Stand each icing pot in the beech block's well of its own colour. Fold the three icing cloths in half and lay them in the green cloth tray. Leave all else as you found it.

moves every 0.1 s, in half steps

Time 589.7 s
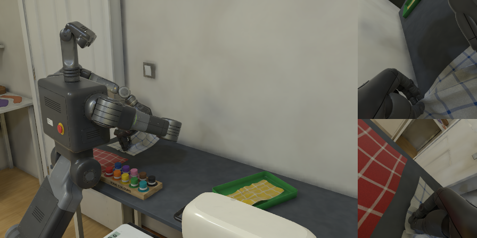C520 R427705684510599511429499570000t514544625i523549625m504548627r488547622l472549609e489644602 L452686722517596524415502553000t516458622i520443625m504444625r488449622l473447609e355605717

R493502505512500509500t502514495i498492497m500496497r500501500 L501496497
R493500505517500511500t501502498i499501500m500502498r500505500l500505500 L502496499
R494500502519502512500t501502499i499500500m500501499r500503500l500503500
R496500499519502510500t501496499i499505501m500507501r500507500l500507500
R496500499515500507500t502500499i500503500m500503500r500502500l500502500 L499496498
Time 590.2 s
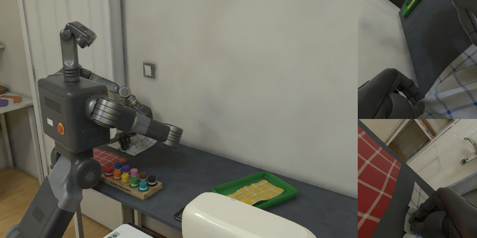C520 R426704685502597525430483570000t513540625i522549625m504550626r488551622l472553609e490650596 L452685722517596524415502553000t516458622i520443625m504444625r488449622l473447609e356605717

R494500502510500505500t502495498i500508501m500508500r500507500l500506500
R495500504504502501500t503501498i500505500m500500499r500501500l500501500 L502496499
R495500504498502494500t503495498i500505499m500505500r500506500l500506500
R492500503492500490500t503498499i500507500m500501500r500502500l500502500
R492500503490500489500t502492499i500511499m500508500r500507500l500507500e490478533
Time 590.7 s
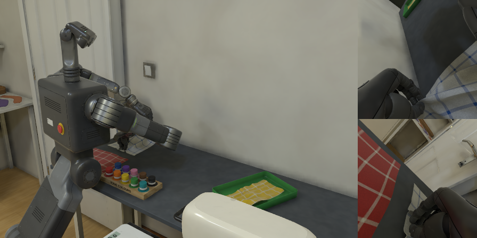C520 R424705687504596526430484570004t515536623i521553625m504557625r488558622l472559609e488651597 L452685722517596524415502553000t516458622i520443625m504444625r488449622l473447609e356605717

R496500501488500489500t502486500i500515500m500511500r500509500l499511500e490476533
R498500501491500493500t501482500i500514500m500513500r500509500l499512500
R499498498497500497500t501483501i500512501r500509500l501509500
Rt500487501i500509501
hold
